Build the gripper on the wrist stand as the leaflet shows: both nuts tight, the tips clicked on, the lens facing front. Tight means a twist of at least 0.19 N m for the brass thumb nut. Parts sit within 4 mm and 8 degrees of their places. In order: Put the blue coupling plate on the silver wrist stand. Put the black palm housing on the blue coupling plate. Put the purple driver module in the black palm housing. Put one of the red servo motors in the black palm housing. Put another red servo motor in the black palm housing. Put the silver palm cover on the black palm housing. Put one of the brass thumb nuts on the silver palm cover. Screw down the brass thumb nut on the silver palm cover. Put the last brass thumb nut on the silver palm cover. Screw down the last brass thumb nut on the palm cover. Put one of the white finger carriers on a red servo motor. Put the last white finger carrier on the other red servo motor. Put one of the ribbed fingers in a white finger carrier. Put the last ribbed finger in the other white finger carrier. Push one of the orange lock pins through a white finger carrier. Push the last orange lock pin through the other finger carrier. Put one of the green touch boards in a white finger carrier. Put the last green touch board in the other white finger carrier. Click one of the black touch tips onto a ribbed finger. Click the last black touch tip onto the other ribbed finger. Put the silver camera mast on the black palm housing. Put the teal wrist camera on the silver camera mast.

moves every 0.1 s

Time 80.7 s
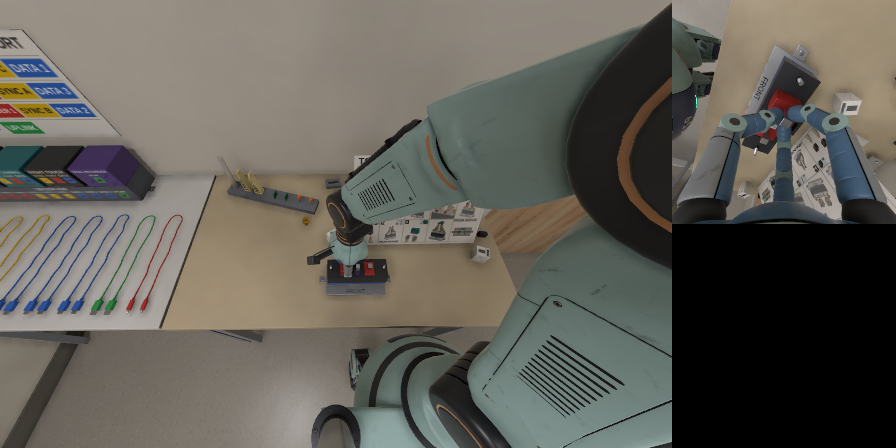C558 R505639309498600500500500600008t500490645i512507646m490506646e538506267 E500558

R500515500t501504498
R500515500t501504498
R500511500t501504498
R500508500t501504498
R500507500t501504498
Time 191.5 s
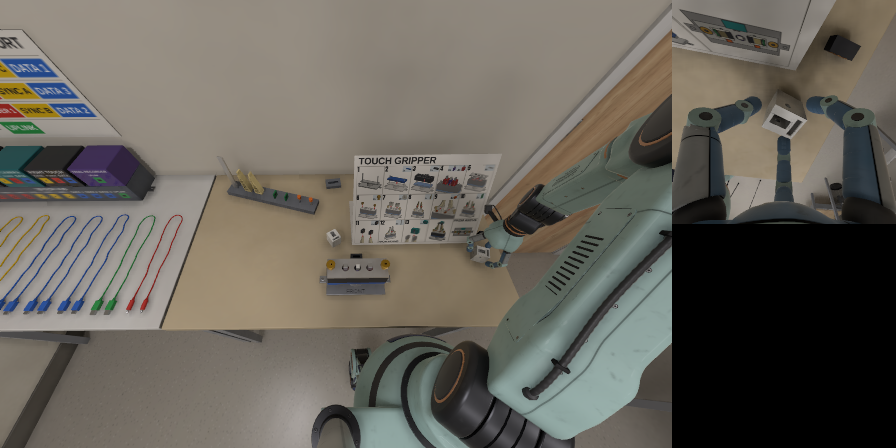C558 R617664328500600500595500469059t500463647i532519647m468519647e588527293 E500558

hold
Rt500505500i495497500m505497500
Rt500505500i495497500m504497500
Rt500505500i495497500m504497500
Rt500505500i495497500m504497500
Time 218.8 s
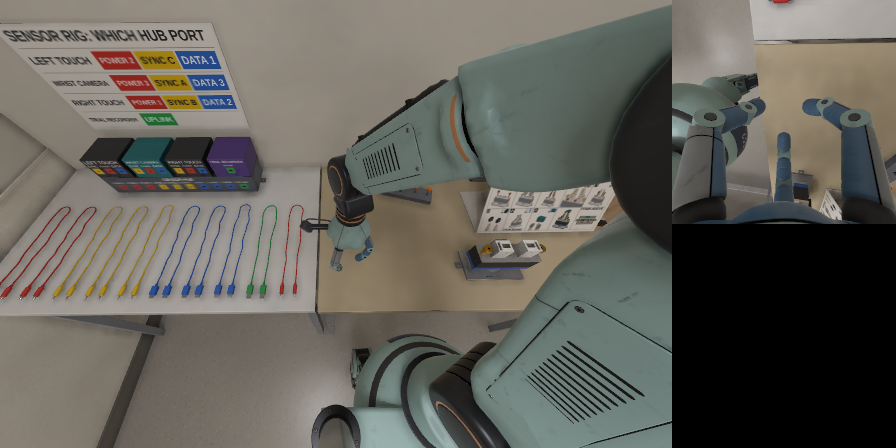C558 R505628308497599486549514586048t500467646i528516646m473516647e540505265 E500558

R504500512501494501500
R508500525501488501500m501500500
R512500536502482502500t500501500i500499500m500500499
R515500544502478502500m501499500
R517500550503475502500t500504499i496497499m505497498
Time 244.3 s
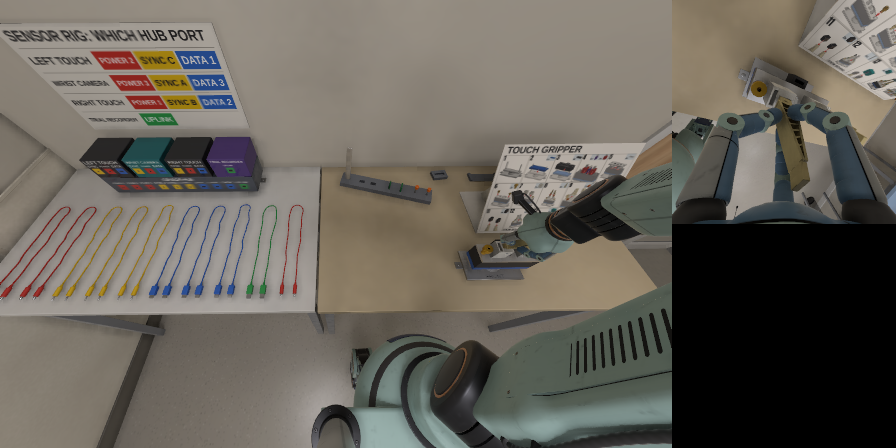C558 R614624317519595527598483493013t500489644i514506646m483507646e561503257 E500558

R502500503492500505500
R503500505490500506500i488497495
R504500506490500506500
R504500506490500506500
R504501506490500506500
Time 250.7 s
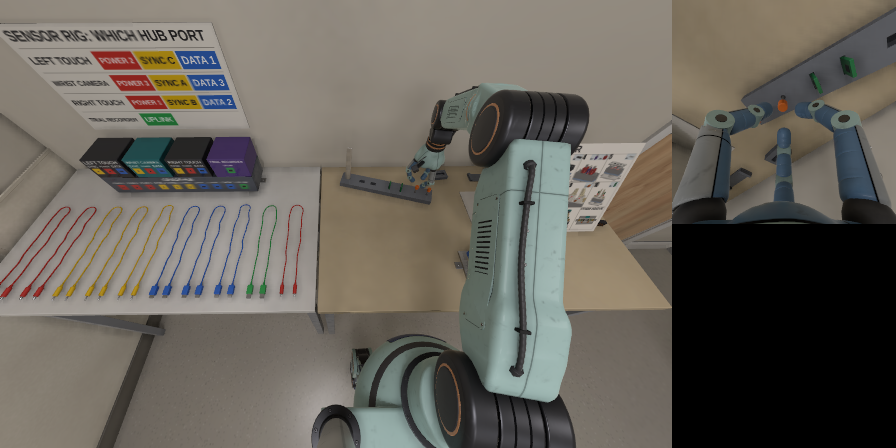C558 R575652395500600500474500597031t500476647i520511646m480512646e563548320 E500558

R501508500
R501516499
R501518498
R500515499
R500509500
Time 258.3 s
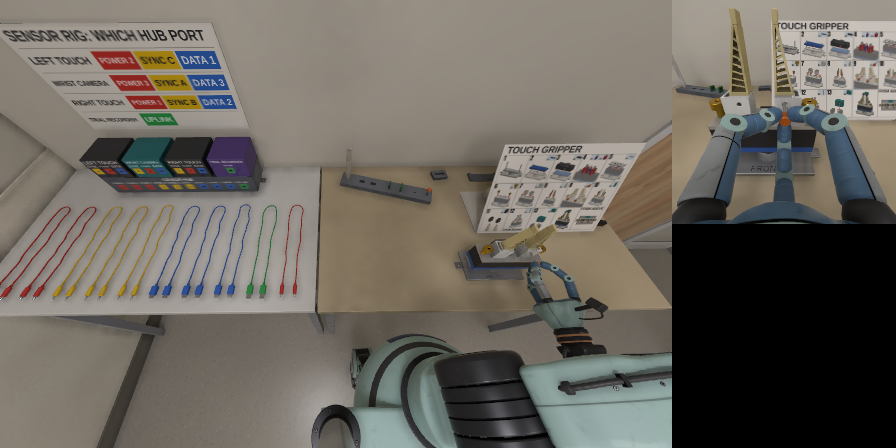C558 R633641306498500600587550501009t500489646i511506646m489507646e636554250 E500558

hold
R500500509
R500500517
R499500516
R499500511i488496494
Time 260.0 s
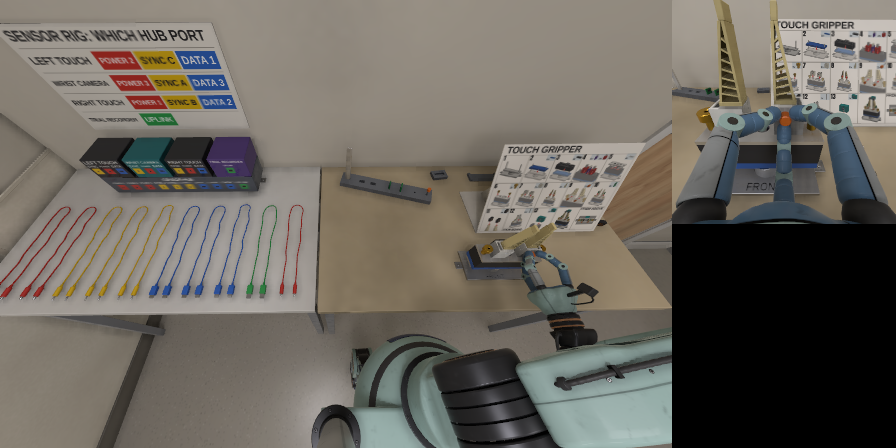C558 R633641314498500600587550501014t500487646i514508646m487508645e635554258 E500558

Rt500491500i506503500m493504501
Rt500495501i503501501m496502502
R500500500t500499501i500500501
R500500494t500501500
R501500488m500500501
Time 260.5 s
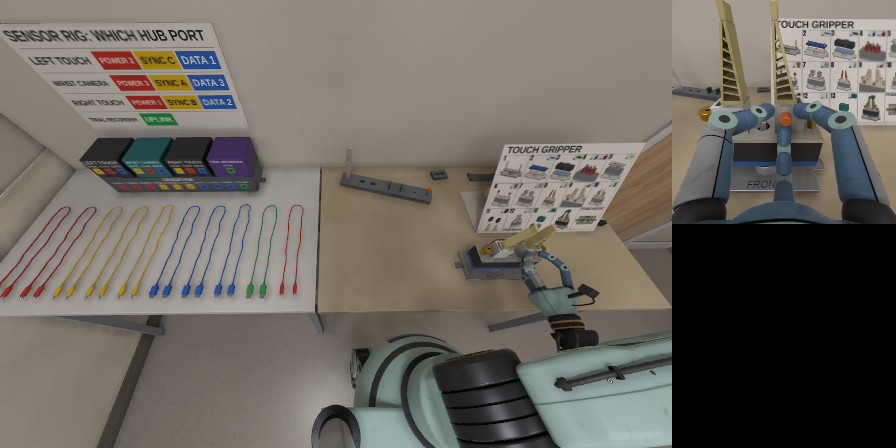C558 R633641312498500600587550501026t500479647i518510647m482511647e635554256 E500558

R501500485t500501500m501499500
R500500485
R500500491
hold
hold
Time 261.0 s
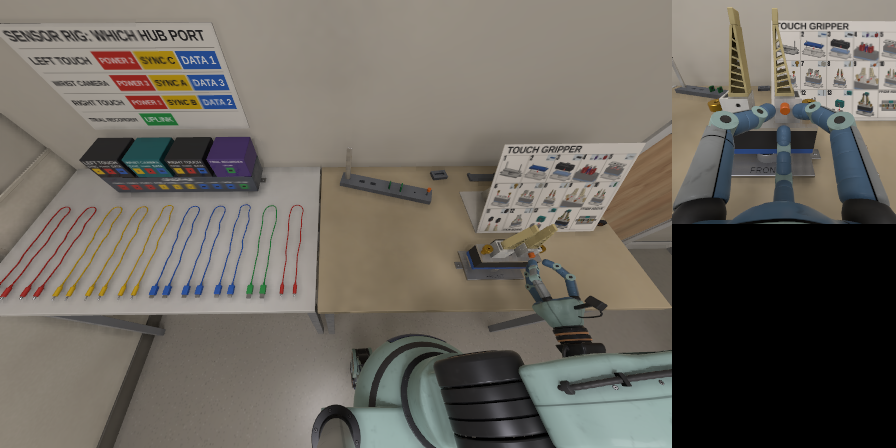C558 R633641307499500600587550501024t500480647i517510647m482510647e636554251 E500558

hold
R488495500498496499500
R475488500496492497500
R463482501494488495500
R456479503492484493500
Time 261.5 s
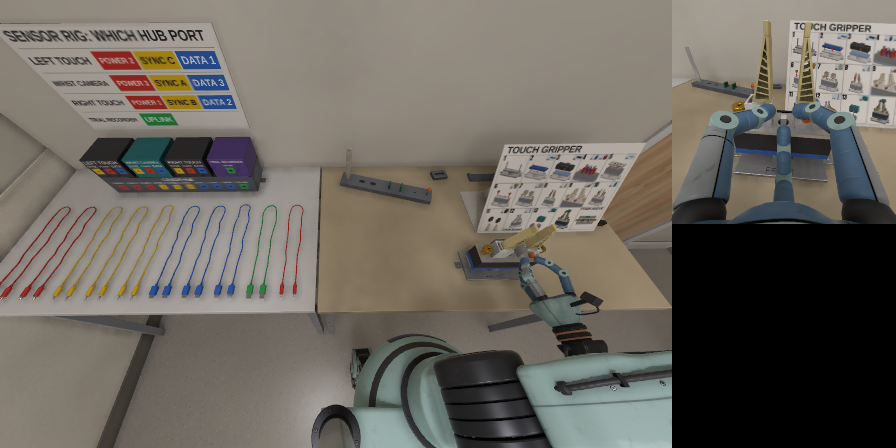C558 R623637307488505599588546508024t500480647i517510647m482510647e631546251 E500558

R451479507492478490500
R449480510493473487500t500499500i501500500m500501500
R452483511494470484500
R456487511495467481500
R463491510496467480500
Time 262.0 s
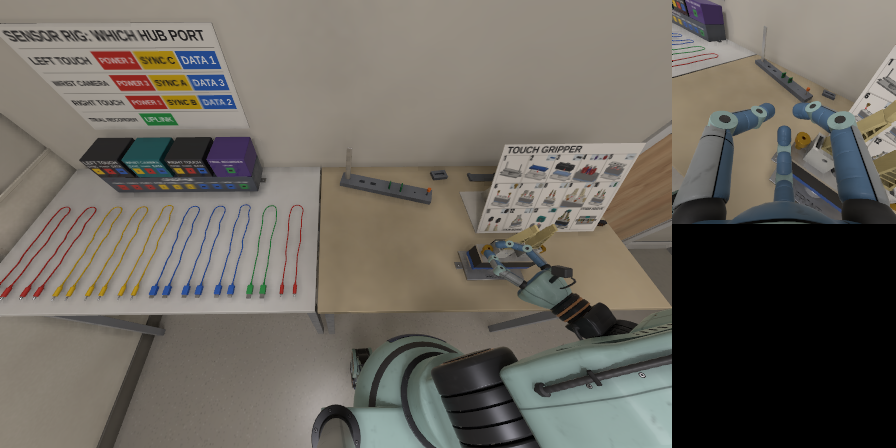C558 R597628311448526581585525546025t500479647i518510647m483511647e612526262 E500558

R469494510496468480500
R475497510498468480500
R478499511499468479500m499500500
R483500513500469479500
R486501515501469479500
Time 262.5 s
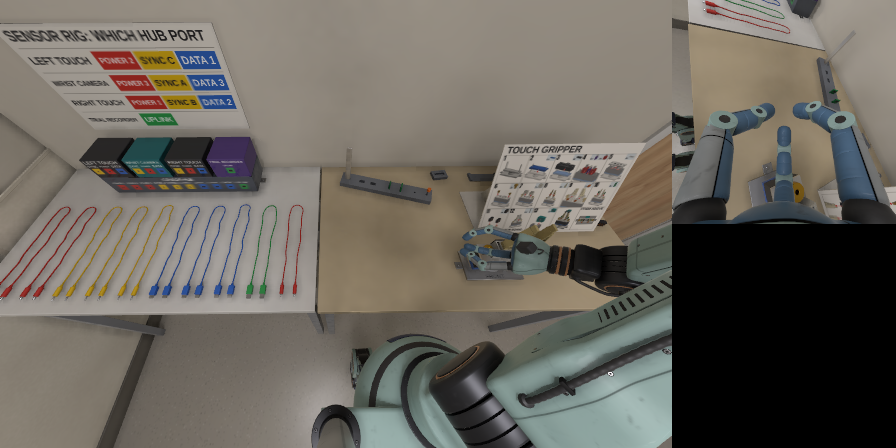C558 R583627316427554541549500587026t500479647i518510647m482511647e592516271 E500558

R489503518502469480500
R492505521503468480500
R495507527503468480500
R498510533504469480500t500499500i501501500
R501513541505469480500
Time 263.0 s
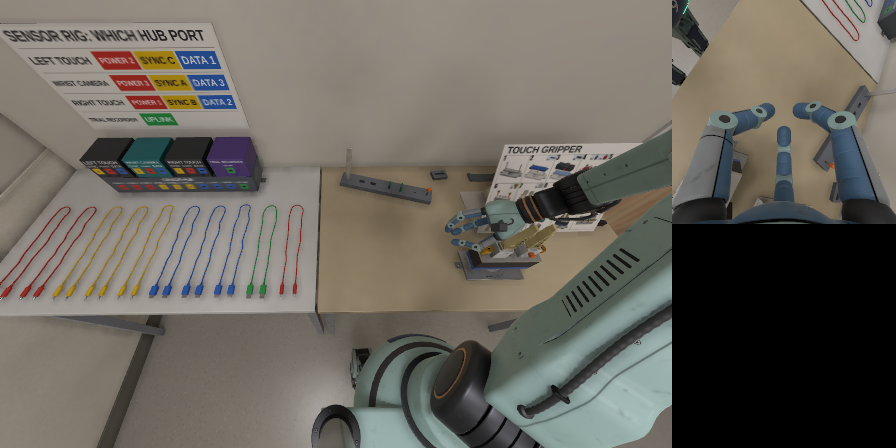C558 R579631328439579504489487599026t500479647i518510647m482511647e580516282 E500558

R503515549506470480500
R505516553507473482500
R506517556508475483500m499500500
R505518556508479484500
R505518556508481485500
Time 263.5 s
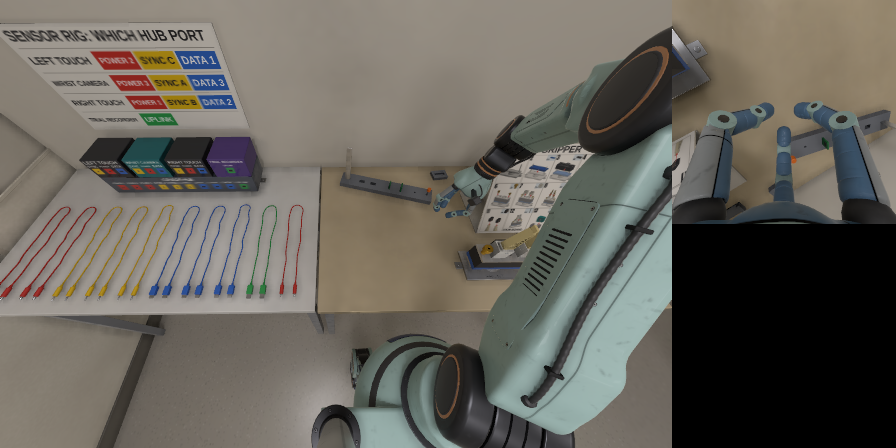C558 R582640356471595491438489578028t500478647i519511647m481511647e574526299 E500558

R505518556507483487500
R506519555507484488500t500499500i501500500m499501500
R506519550507486489500
R505517544506488490500
R504513534505491492500
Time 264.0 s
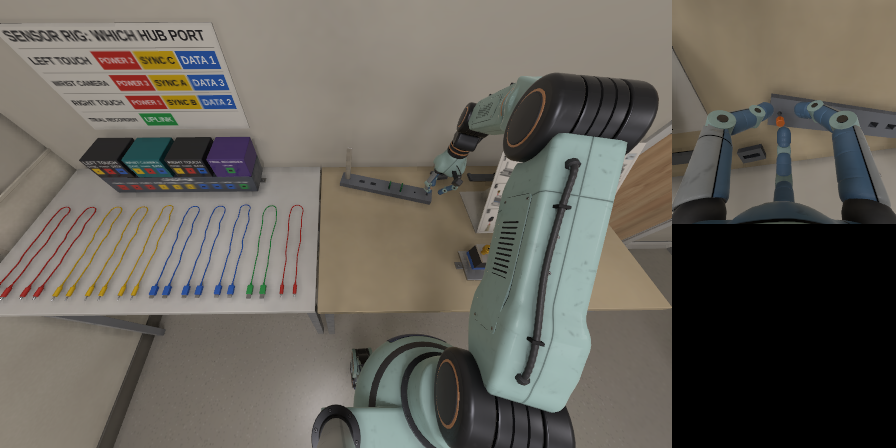C558 R585649385494600497417497555029t500477647i520511647m480511647e570542315 E500558

R504510524503494494500
R503506512502497497500
hold
hold
hold
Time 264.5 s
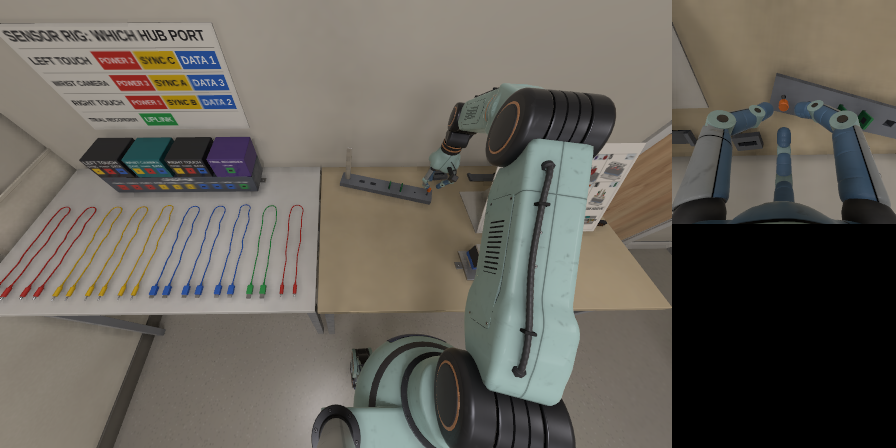C558 R586652392500600500413500550030t500477647i520511647m480512647e569547318 E500558

hold
R501508500
R500516500
R500518500
R500515500
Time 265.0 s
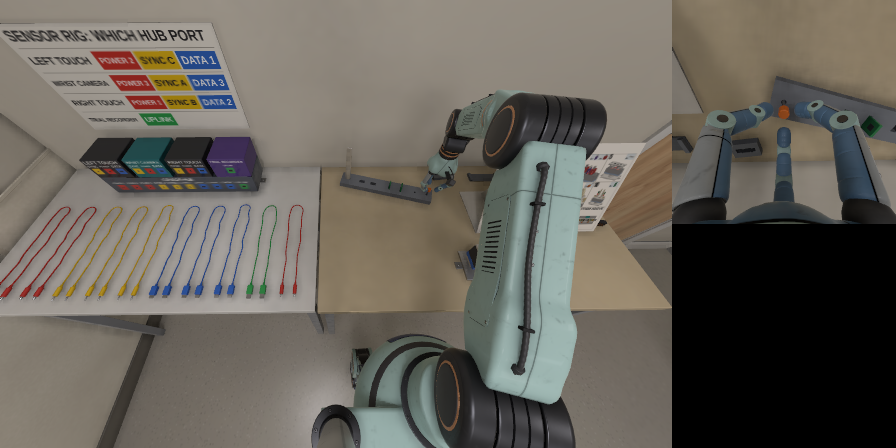C558 R586657392500600500413500550030t500477647i520511647m480512647e569549319 E500558

R500509500
hold
hold
Rt500506500i495497500m506497500
hold
Rt500506500i495497500
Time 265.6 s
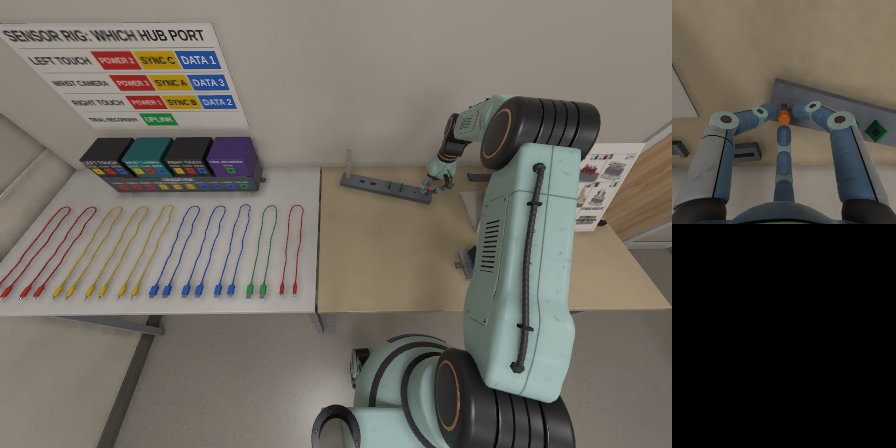C558 R586660392500600500413500550022t500482647i517509647m483510647e569551320 E500558

Rt500506499i494497499m506496499
Rt500506500i495497500m506497500
Rt500505500i495497500m505497500
Rt500501500i499499499m502499499
Rt500503498i494497496m506496496
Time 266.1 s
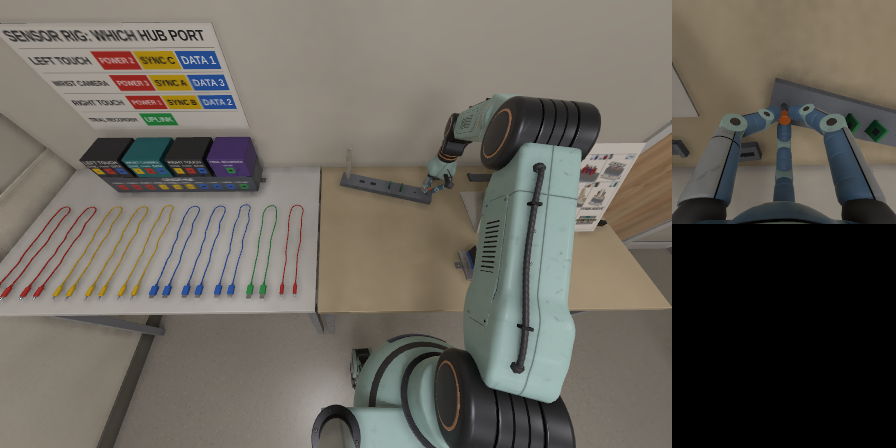C558 R586659392500600500413500550011t500487647i512507648m488507648e569550320 E500558

Rt500507495i489494493m511493493
Rt500510494i487493492m513492492
Rt500509495i488494493m512493493
hold
hold
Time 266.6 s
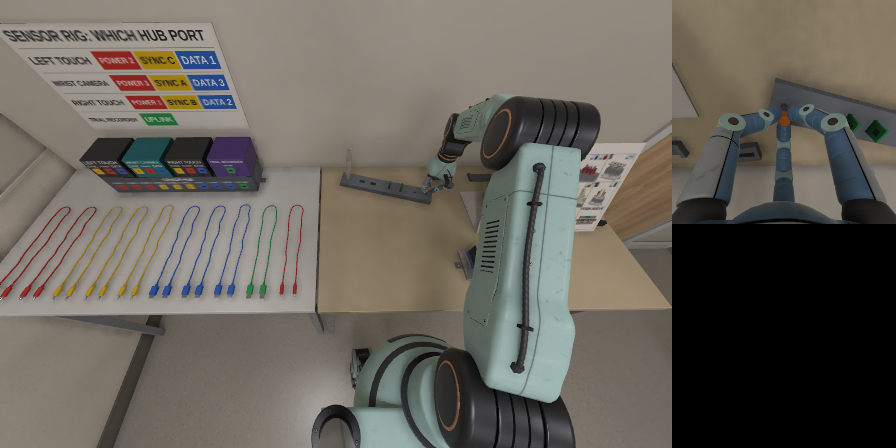C558 R586660392500600500413500550009t500488646i511506646m489506646e569551320 E500558

R500498500
R500495500
R500492500
R500489500
R500486500
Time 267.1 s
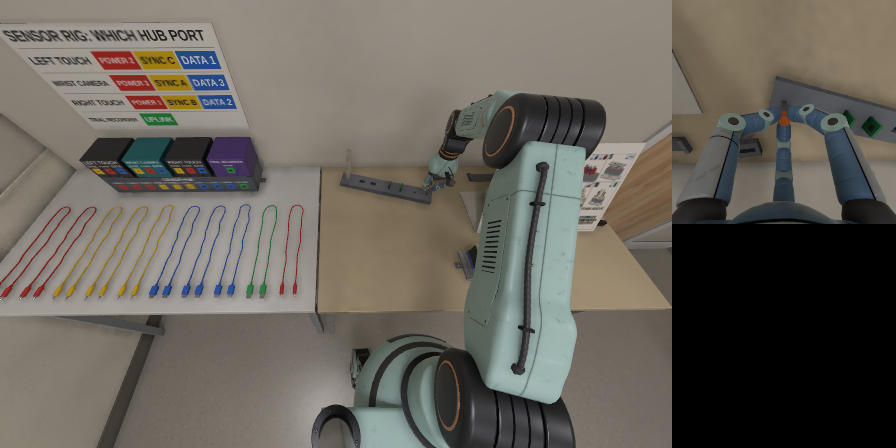C558 R586656392500600500413500550009t500488646i511506646m489506646e569549319 E500558

R500485500
R500490500
hold
hold
R501493489498503502500
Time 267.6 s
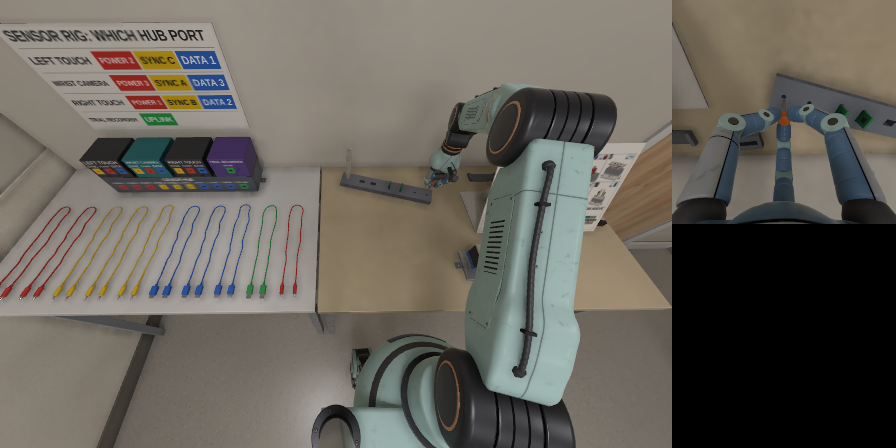C558 R586652392500600500413500550009t500488646i511506646m489506646e569547318 E500558

R502484476497506505500
R503475464495509508500
R504470456494512510500
R505467451493514512500i489494494m513494493
R505467448493515514500
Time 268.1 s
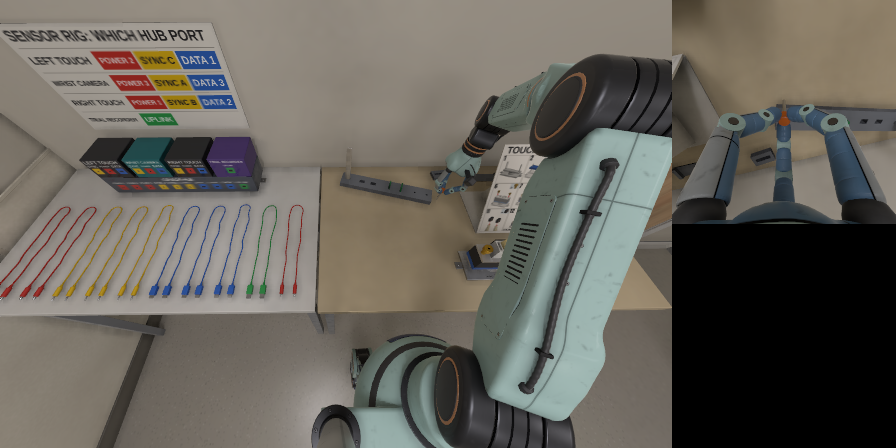C558 R588639372484598493425492566009t500488646i511506646m489506646e573532306 E500558

R505468446494517515500
R505469444494520517500
R504471444494522519500
R503473444494524522500
R501476447495527524500
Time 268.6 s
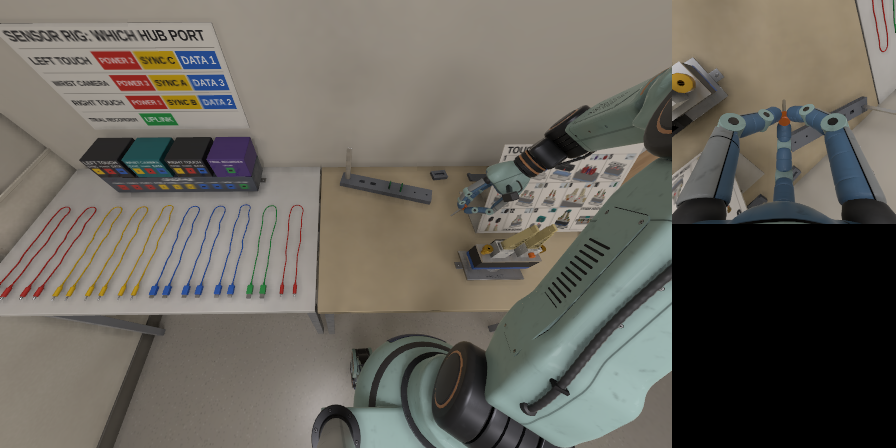C558 R589623342451587497460481589009t500488646i511506646m489506646e579518286 E500558

R500480450496529526500
R501485457497529526500
R502489463498530527500
R504494470499530526500
R507497476500530525500
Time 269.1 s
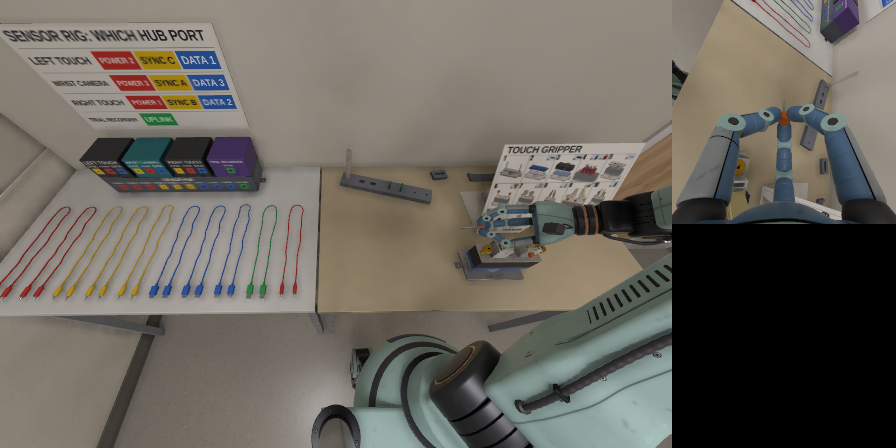C558 R589614321423556531524480595009t500488646i511506646m489506646e588514271 E500558

R511501479501530525500
R515505480501531524500
R518509480501531524500
R521513480501531523500
R523518480500531523500
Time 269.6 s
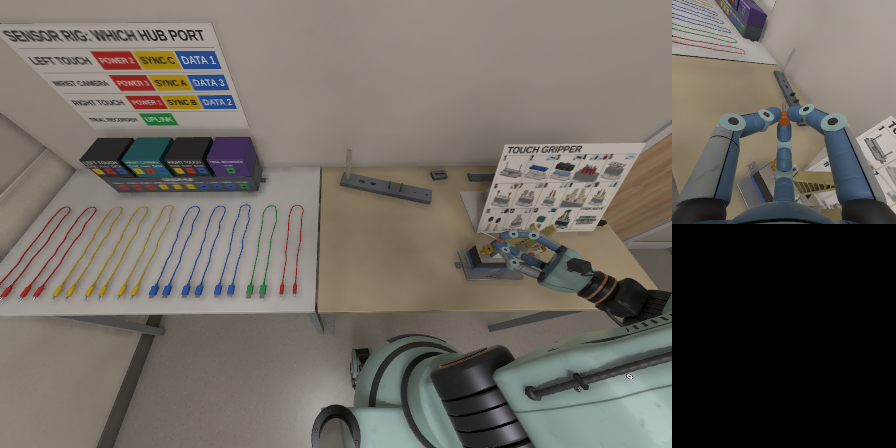C558 R598617311437522574577502564009t500488646i511506646m489507646e607522261 E500558

R525523479500532523500
R526529478500532522500
R526536478499531522500
R522540482499526520500
R518540487499522517500
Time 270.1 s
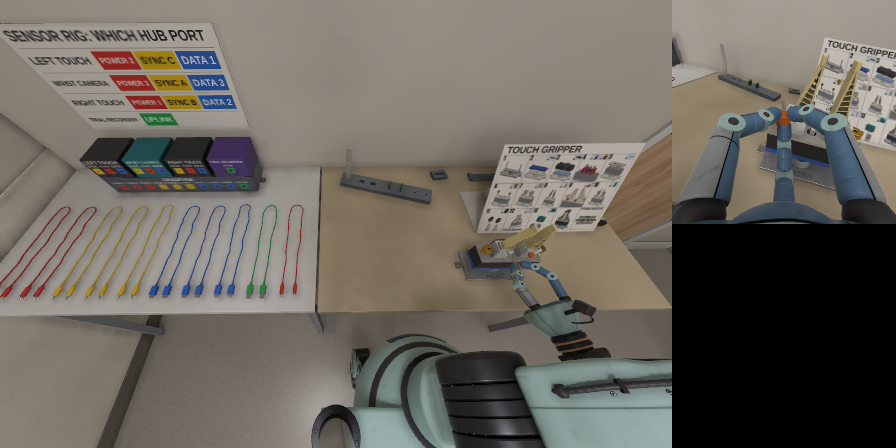C558 R613633300482504598591539514009t500488646i511506646m489507646e631544246 E500558

R512530498498515511500
R506518507498508506500
R502507508499504502500t500508496m512492492
hold
R500500500
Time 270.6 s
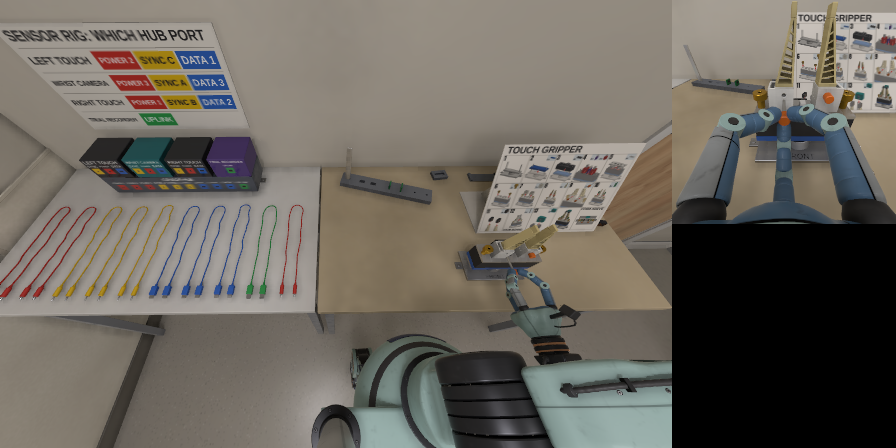C558 R617642301498505600587550500009t500488646i511506646m489506646e637554246 E500558

hold
hold
R500498502501500500500
R500497503503500500500
R500498503
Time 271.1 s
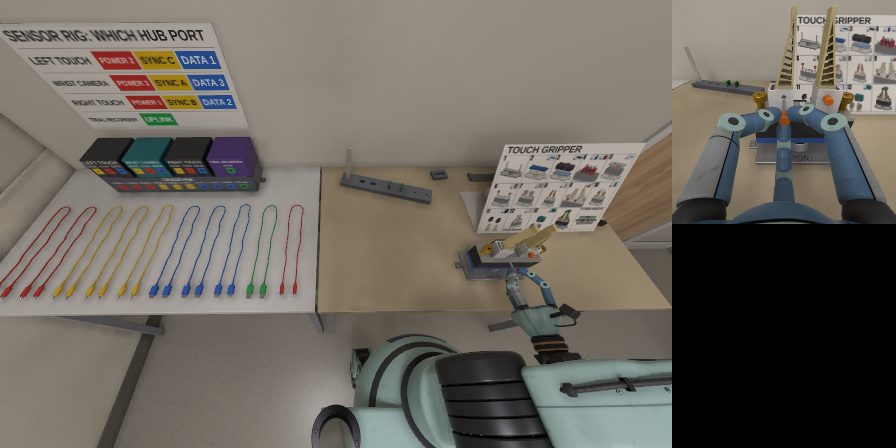C558 R617641302498503600587550501009t500488646i511506646m489506646e637555247 E500558

R500499503
R500499503
hold
R500500502
R500500504
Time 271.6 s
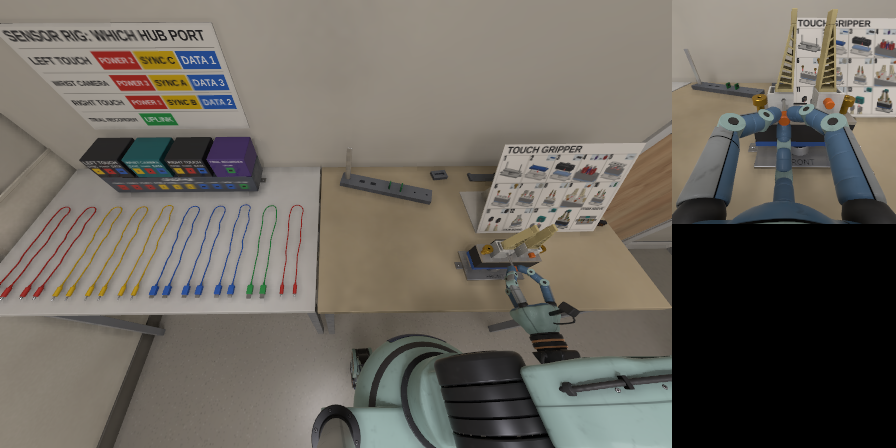C558 R617641303498502600587550501009t500488646i511506646m489506646e636555248 E500558

R500500505
R500500505
hold
hold
hold
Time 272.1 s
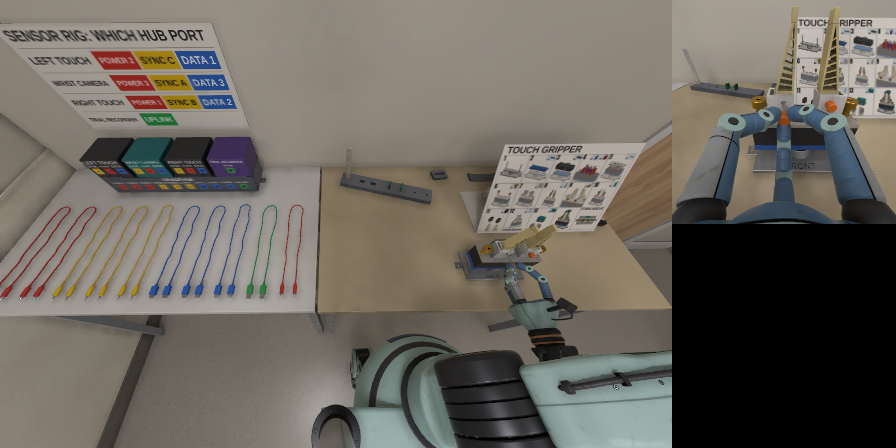C558 R617641305498502600587550501009t500488646i511506646m489506646e636555251 E500558

R500500509
R499500517
R499500517
R500500511
R500500507
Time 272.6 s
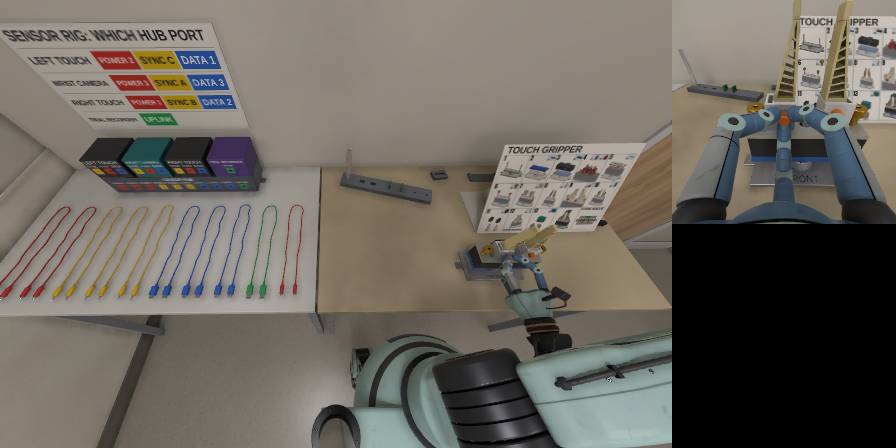C558 R617641311498502600587550501009t500488646i511506646m489506646e635555258 E500558

R500500506
R500500504
hold
hold
hold
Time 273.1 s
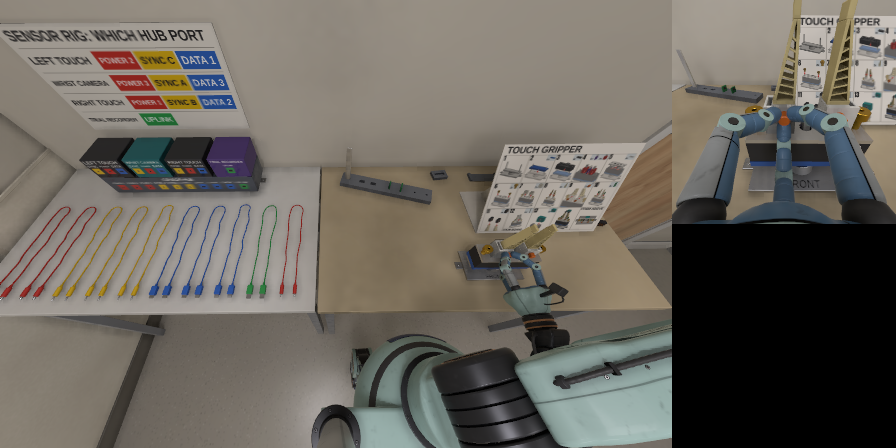C558 R617641313498502600587550501009t500488646i511506646m489506646e634555261 E500558

Rt500504498i494497497m506497497
Rt500501500i499500500m501500500
Rt500498500i502501500m498501500
Rt500496500i504502500m497502500
Rt500494500i505503500m495503500
Rm495503500
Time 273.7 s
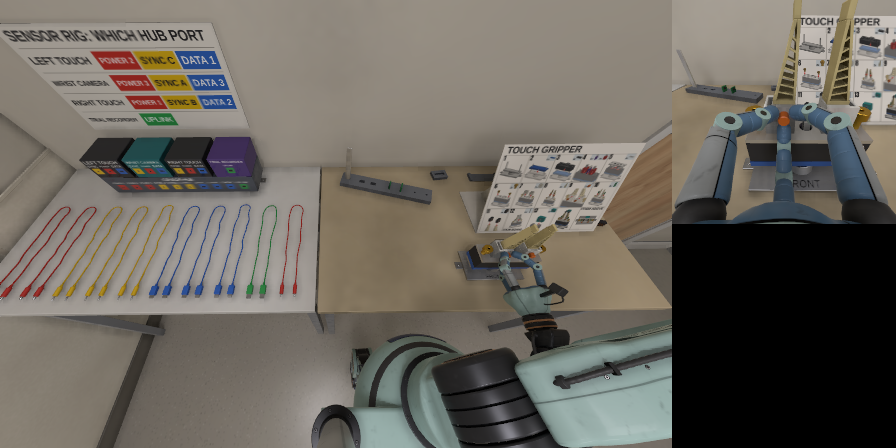C558 R617641313498502600587550501017t500484646i515508646m486508646e634555261 E500558

hold
hold
R500500497
R500500490
R500500484
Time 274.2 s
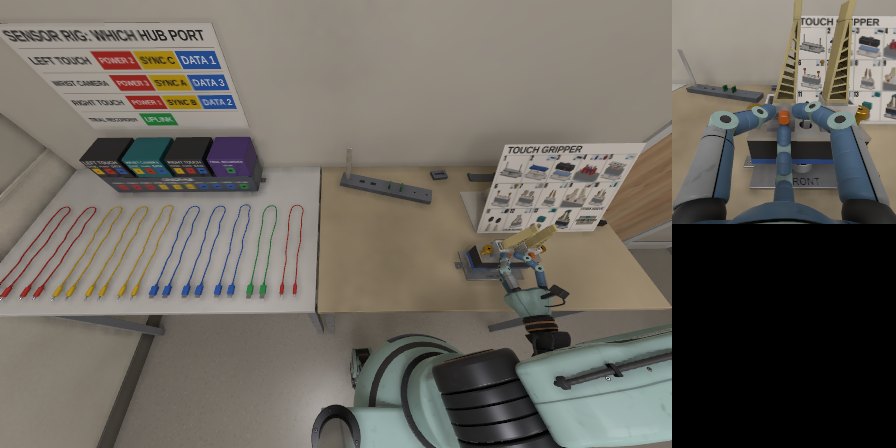C558 R617641311498502600587549501023t500481646i517509646m483510646e635555258 E500558

R501500483
R501500488
hold
hold
Rt500499500
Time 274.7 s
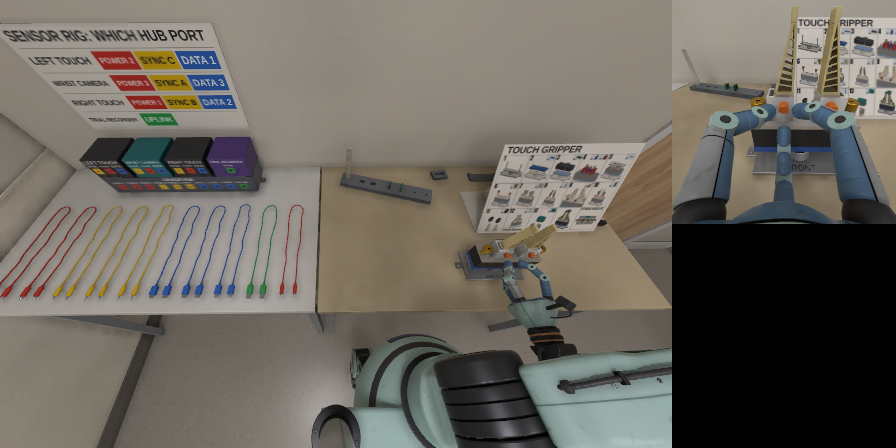C558 R617641306498502600587550501023t500481646i517509646m483510646e636555252 E500558

hold
R496494500500497500500i500501500
R489483500499492500500
R481471503498486499500t500499500i501501500
R474462508497479495500
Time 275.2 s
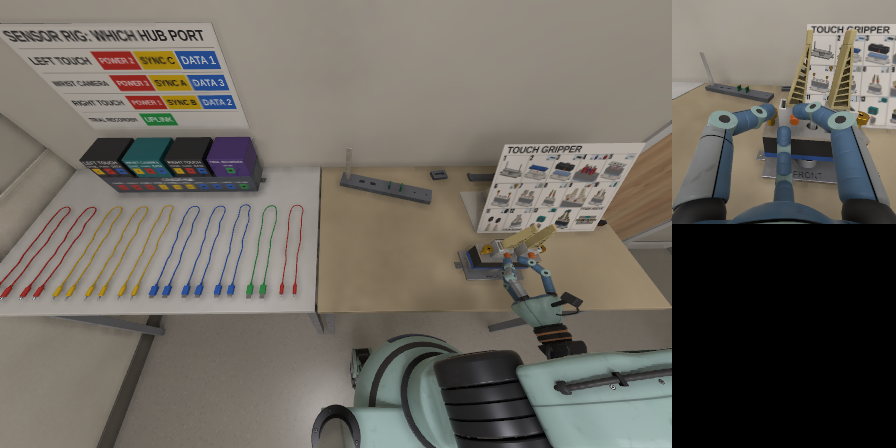C558 R612634307486504599587549510024t500480646i517510646m483510646e631546252 E500558

R470460516496472490500m499501500
R471464524495468486500
R472468531495466483500t500499500i501501500m499501500
R473473534496466481500
R474479535496467480500t500499500m499500500
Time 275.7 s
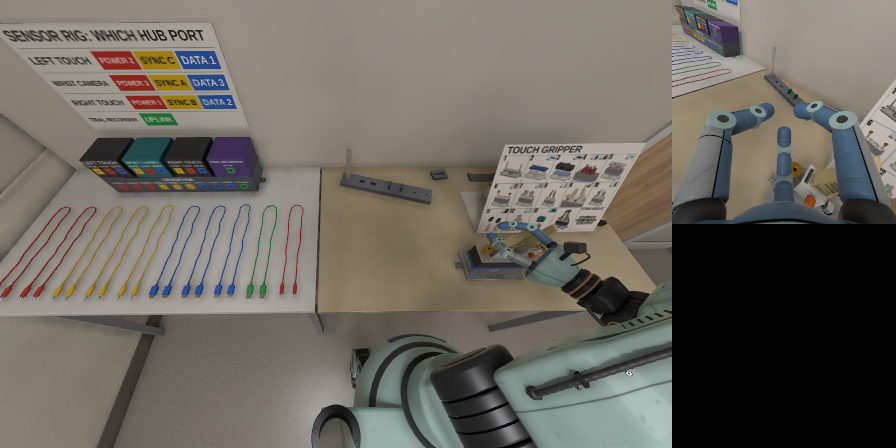C558 R595616319438523575578529556027t500478646i519511646m482511646e603520266 E500558

R475484535494468479500i501500500m499500500
R475491537493469478500t500499500i501500500
R476499538493470477500
R477506542492471476500t500499500i501501500m499501500
R477513547493472476500t500499500
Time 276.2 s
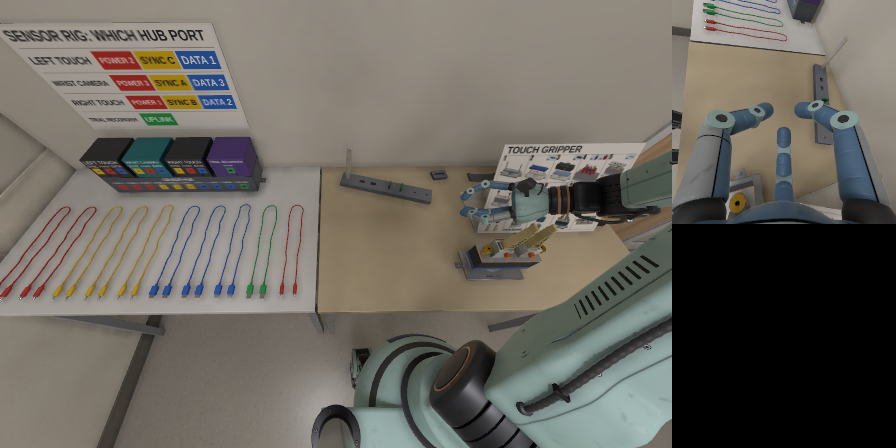C558 R581614338425561527543513590029t500477646i520511646m481511646e583515278 E500558

R476520551494474476500t500498500i501501500m498501500
R475525552496477476500t500499500
R473528551498479477500t500499500i501501500
R473529548499481479500t500499500
R472531547500483479500i502501500m499501500
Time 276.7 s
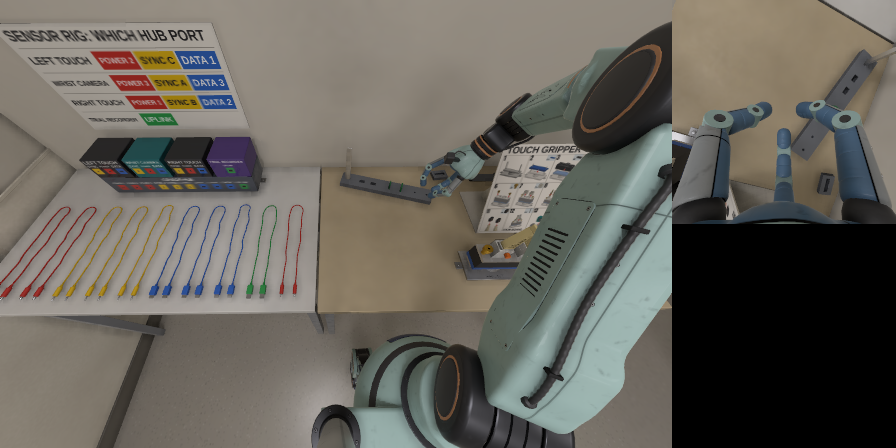C558 R568628365454589493504510599033t500476646i521513647m479512646e571526300 E500558

R472532545502485480500t500499500
R473534545504486482500t500498500m499501500
R474535545505488483500t500499500
R477535543506490485500t500499500i501500500m499501500
R480532539507492487500
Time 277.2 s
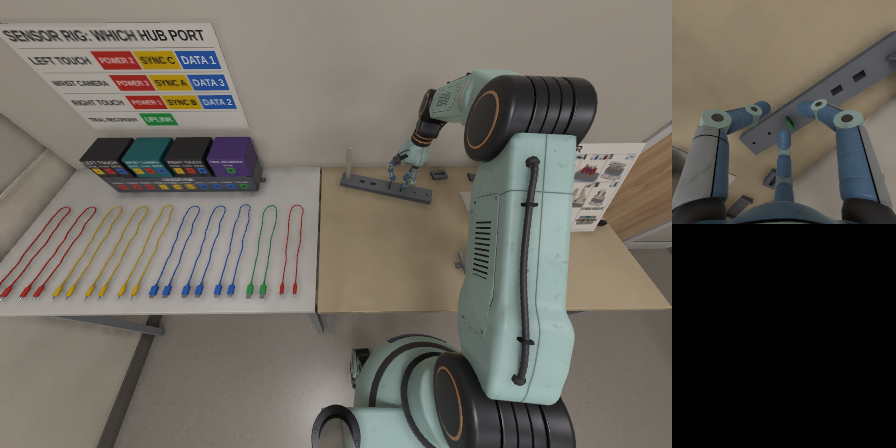C558 R554646390488599492482506598036t500474646i523513647m478513647e557544318 E500558

R485528532507494490500m499500500
R489522524506495493500
R494514515504497496500
R499507505
hold
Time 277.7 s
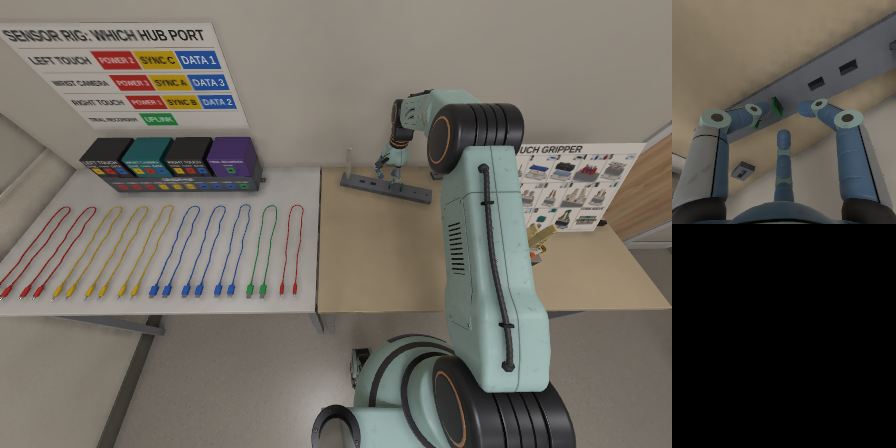C558 R549655402500600500474500597037t500474646i523513647m477513647e550554324 E500558

hold
R501500500
hold
hold
R500508500
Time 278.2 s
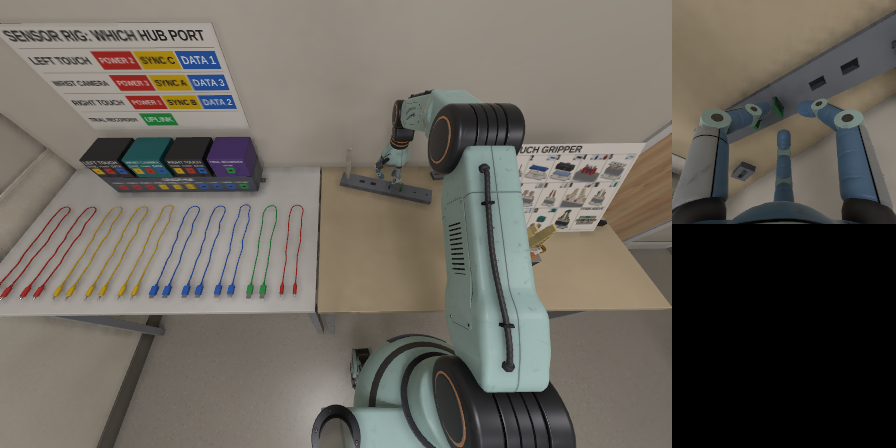C558 R549655402500600500474500597037t500474646i523513647m477513647e550554324 E500558

R500516500
R500518500500500499500
R500515500
R500509500
hold
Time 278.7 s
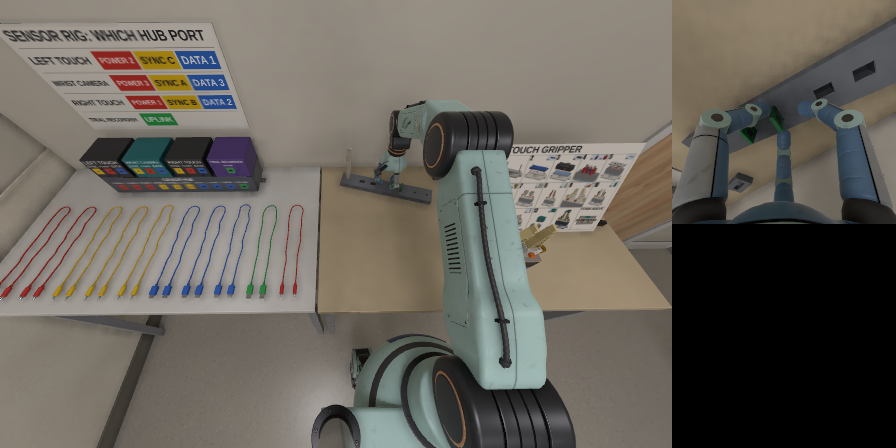C558 R549663402501600500474500597037t500474646i523513647m477513647e550558326 E500558

R500500500
Rt500505500i495497500m505497500
Rt500503500i498499500m502499500
Rt500504499i494497498m506497498
Rt500505500i495498500m504498500
Rt500504500i496498500
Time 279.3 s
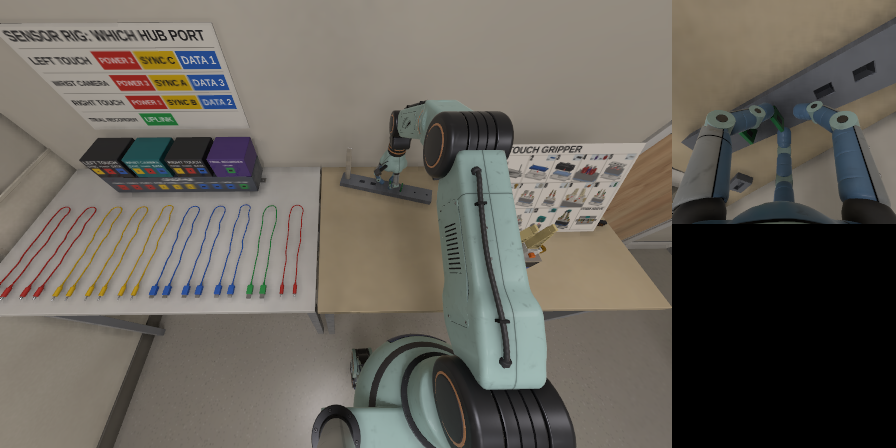C558 R549663402501600500474500597026t500479646i517510646m481511646e550558326 E500558

Rt500498501m498501501
Ri496498500
Rt500504499i497498499m505497498
Rt500508497i494496497m509494496
Ri496497497
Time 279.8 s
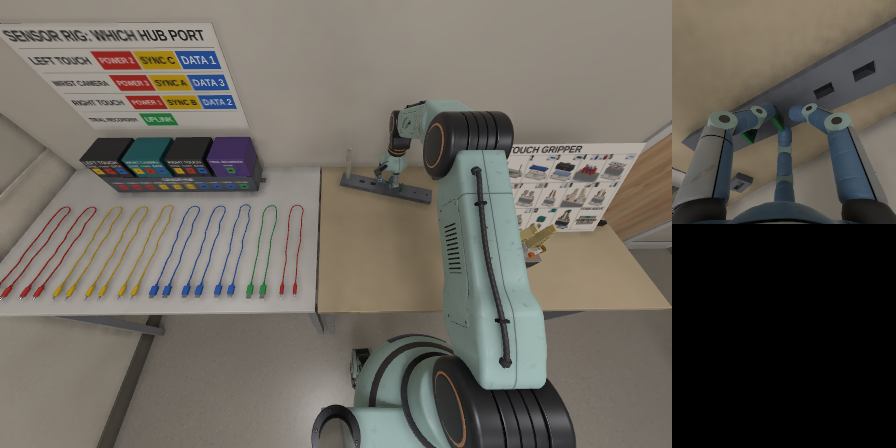C558 R549663402501600500474500597021t500480646i512507645m483511646e550558326 E500558

Rt500506498i497498498
Rm506494497
R500498500
R500495500
R500491500
R500489500
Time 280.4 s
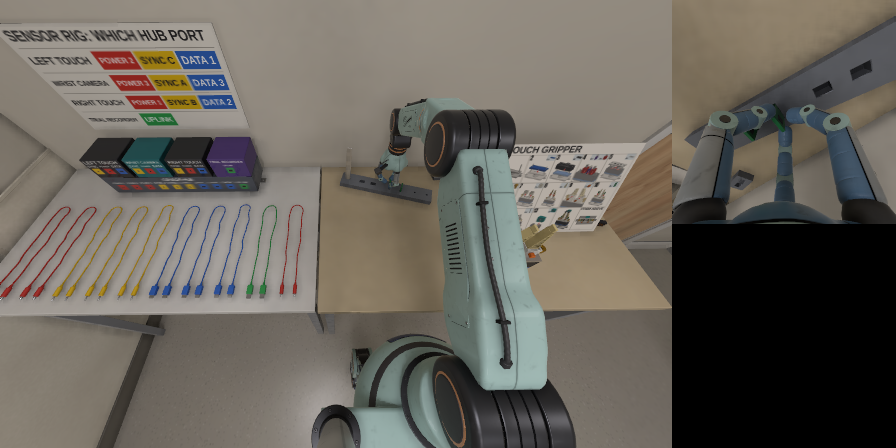C558 R549661402501600500474500597019t500480646i510506644m483512646e550557325 E500558

R500486501
R500485501
R500490500
Rm505492497
hold
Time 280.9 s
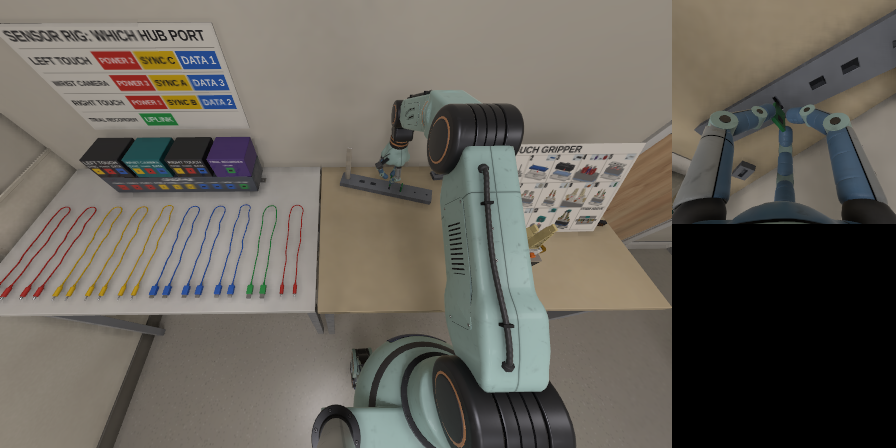C558 R549655402501600500474500597019t500480647i510506644m484512646e550554324 E500558

hold
R500486500500506500500
R500471500500513500500
R500457500500519500500
R500450500500523500500
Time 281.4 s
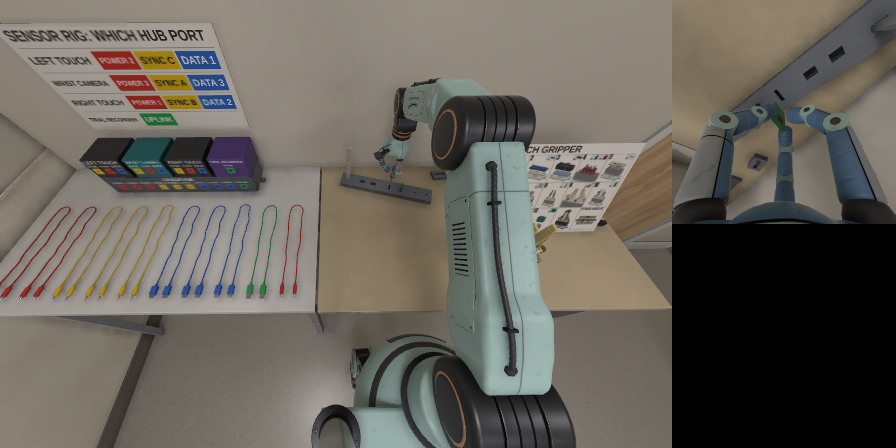C558 R549644402500600500491500600019t500480647i510506644m484511646e550549321 E500558

R501444500500526500500
R503440498500528500500
R510444492500531499500
R520449485500535499500m504492498
R533463476500535500500
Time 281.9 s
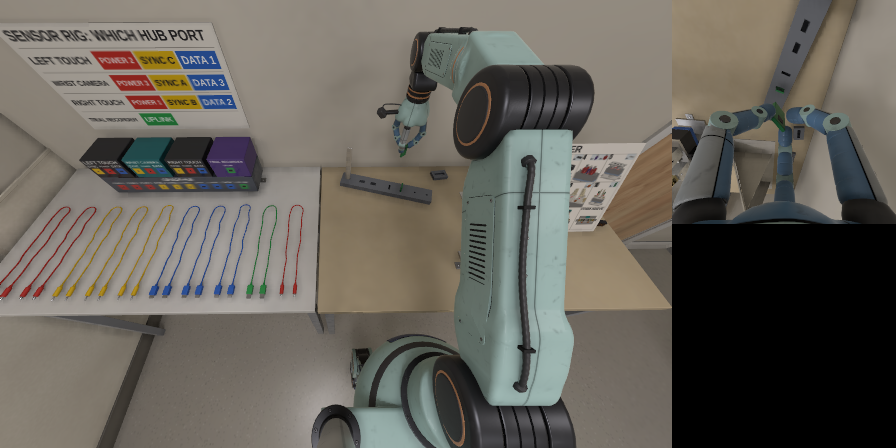C558 R554614399501600501546499589019t500480647i510506643m483511646e552536312 E500558

R543477470500534500500
R547490466500531500500
R548497465500529500500
R549499465500528499500
R550500465500528499500
